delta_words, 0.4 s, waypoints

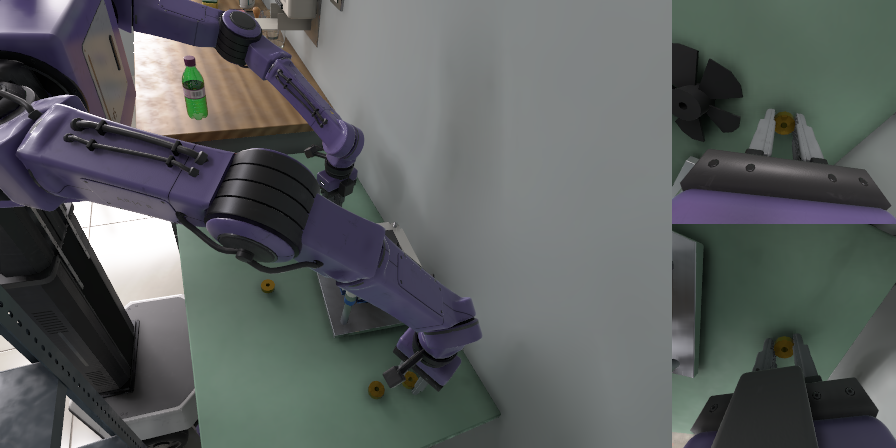R 225 672 272, 0 100 0, 74 0 -68, 27. L 74 672 711, -1 100 0, 75 0 66, 27. Base. Camera 696, 9 71 69, 99 -13 0

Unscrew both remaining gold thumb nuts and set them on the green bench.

R down 9 cw 1 open 13 L right 1 down 11 away 1 cw 2 open 19 B500500500
